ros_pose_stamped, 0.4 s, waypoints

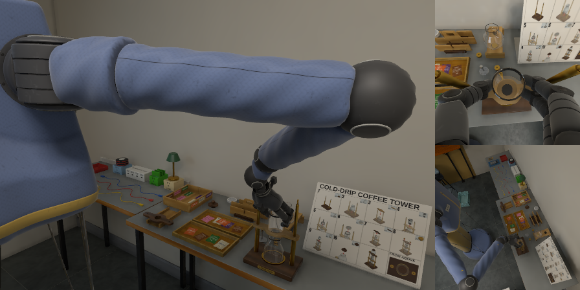R 755 -335 206, 61 5 -79, 8 -100 0, 50, tips 0 -37 176, 15 35 178, -15 36 178. Base. Camera -112 -856 735, 70 67 -25, 70 -71 2
pose: {position: {x: 0.7547, y: -0.3353, z: 0.2058}, orientation: {x: -0.945, y: -0.039, z: -0.324, w: 0.012}}
gripper: {position: 0.0497}
thumb: {thumb_x: 0.0000, thumb_y: -0.0365, thumb_z: 0.1761}
index: {index_x: 0.0152, index_y: 0.0350, index_z: 0.1780}
middle: {middle_x: -0.0152, middle_y: 0.0364, middle_z: 0.1778}
base: {forward: 0.0000, left: 0.0000, turn_left: 0.000}

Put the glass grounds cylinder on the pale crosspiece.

pose: {position: {x: 0.7547, y: -0.3352, z: 0.2053}, orientation: {x: -0.945, y: -0.039, z: -0.324, w: 0.012}}
gripper: {position: 0.0575}
thumb: {thumb_x: 0.0000, thumb_y: -0.0408, thumb_z: 0.1761}
index: {index_x: 0.0152, index_y: 0.0393, index_z: 0.1780}
middle: {middle_x: -0.0152, middle_y: 0.0411, middle_z: 0.1778}
